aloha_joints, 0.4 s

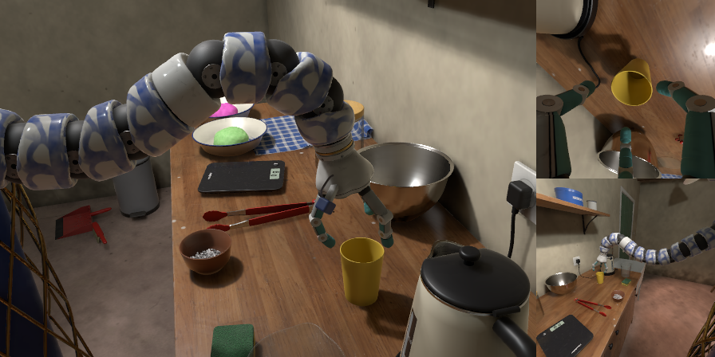R joints -38 17 -1 17 -2 -35 -120, 742 333 144, 21 17 -96, -92 36 -14, 94, tips 0 -55 147, 48 28 147, -47 28 147. Torso joints 775. Camera 1016 -287 594, -53 72 -46, 83 56 -8
[-0.669, 0.302, -0.024, 0.304, -0.036, -0.614, -2.098, 0.66, 0.000, -0.055, 0.147, 0.048, 0.028, 0.147, -0.047, 0.028, 0.147, 0.775]

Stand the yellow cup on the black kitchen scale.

[-0.667, 0.295, -0.024, 0.286, -0.035, -0.584, -2.097, 0.66, 0.000, -0.055, 0.147, 0.048, 0.028, 0.147, -0.048, 0.028, 0.147, 0.775]
